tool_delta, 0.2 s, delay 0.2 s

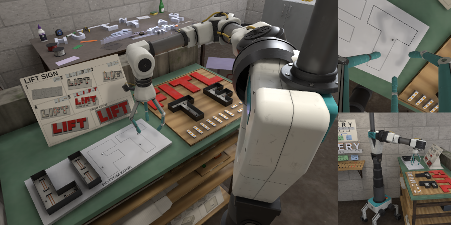R -106 616 722, 0 100 0, 77 0 64, 78, tips 0 -45 199, 39 23 199, -39 22 199. Base. Camera 1549, -2 60 80, 100 3 0

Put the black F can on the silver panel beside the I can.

R498611499500499501501t500500500i500500501m500500500 B500500500
